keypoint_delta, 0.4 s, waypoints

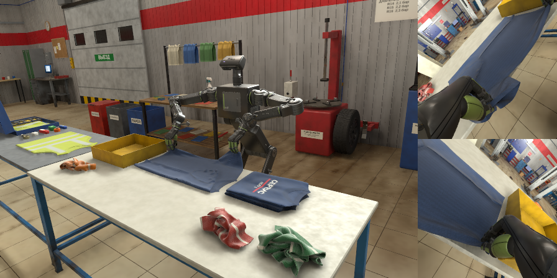R -300 685 2101, 1 100 2, -66 2 -75, 0, tips 15 41 125, 21 53 126, 4 52 126, -13 47 122, -27 49 110. L 120 649 1852, 0 100 1, 88 -1 47, 0, tips 15 -39 125, 22 -52 126, 5 -51 125, -12 -47 122, -27 -49 110. Base. Camera 729, -2 29 96, 100 6 0

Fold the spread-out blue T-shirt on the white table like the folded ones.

R479484477516496517516500517t506539479i498479490m501489494r500500500l500500500 L467463462499500499500500497t505462480i496523489m500510494r500500500l500500500 B500500500
